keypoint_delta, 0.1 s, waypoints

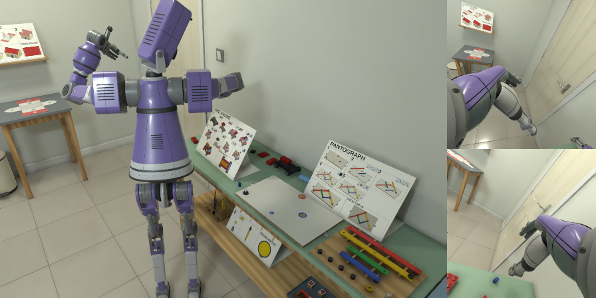R -141 781 1982, -9 95 29, -40 -30 87, 78, tips 15 0 124, 24 93 126, 7 93 125, -10 41 66. L -574 400 1806, 59 65 48, 66 -6 -74, 96, tips 15 12 123, 21 -106 124, 4 -106 125, -13 -107 122. Base. Camera 981, 0 48 87, 100 1 0

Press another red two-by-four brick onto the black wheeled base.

R441556470538490477534523473t500500500i500500500m500500500r500500500 L500500499500499501500500501 B500500500
